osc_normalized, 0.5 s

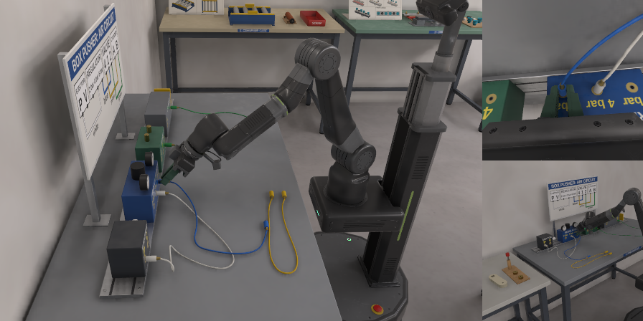R 707 181 60, 65 1 -76, -1 100 0, 12. Base. Camera 559 1242 791, -7 -84 -53, -100 6 3

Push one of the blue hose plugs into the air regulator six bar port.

[-0.002, 0.005, -0.001, 0.000, 0.000, 0.000, 0.47, -0.002, 0.000, 0.001]
